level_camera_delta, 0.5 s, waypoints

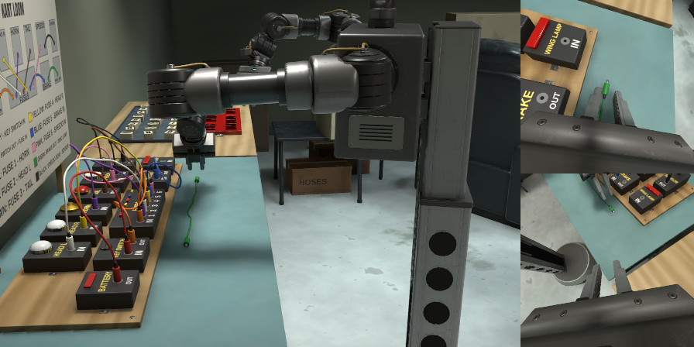R -40 356 1898, -22 76 -61, -94 0 34, 23. L -182 478 1611, -4 77 64, 100 0 6, 23. Base. Camera 536, 0 30 95, 100 1 0

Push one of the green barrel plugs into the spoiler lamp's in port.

R500500499500500500500 L498542520500502500500
